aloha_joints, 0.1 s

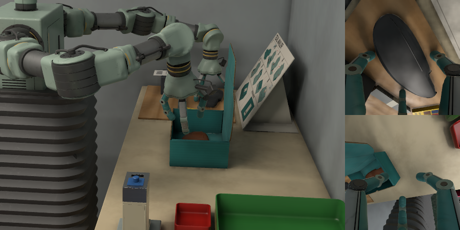R joints 98 56 -87 104 -108 97 -11, 510 -249 190, 13 27 -95, -85 -47 -25, 69, tips 0 -43 147, 37 21 147, -37 21 147. L joints 87 45 -106 40 -104 92 -43, 592 508 22, 0 0 -100, 98 -18 0, 130, tips 0 73 147, 63 -37 147, -63 -37 147. Torso joints 316. Base. Camera 515 -1665 707, -3 94 -34, 100 4 3
[1.521, 0.777, -1.850, 0.697, -1.820, 1.599, -0.756, 0.91, 0.000, 0.073, 0.147, 0.063, -0.037, 0.147, -0.063, -0.037, 0.147, 1.707, 0.971, -1.515, 1.811, -1.893, 1.694, -0.195, 0.49, 0.000, -0.043, 0.147, 0.037, 0.021, 0.147, -0.037, 0.021, 0.147, 0.316, 0.000, 0.000, 0.000]

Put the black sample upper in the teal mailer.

[1.502, 0.767, -1.843, 0.675, -1.813, 1.585, -0.759, 0.91, 0.000, 0.073, 0.146, 0.063, -0.036, 0.147, -0.063, -0.036, 0.147, 1.707, 0.968, -1.516, 1.808, -1.893, 1.694, -0.196, 0.49, 0.000, -0.043, 0.147, 0.037, 0.021, 0.147, -0.037, 0.022, 0.147, 0.316, 0.000, 0.000, 0.000]
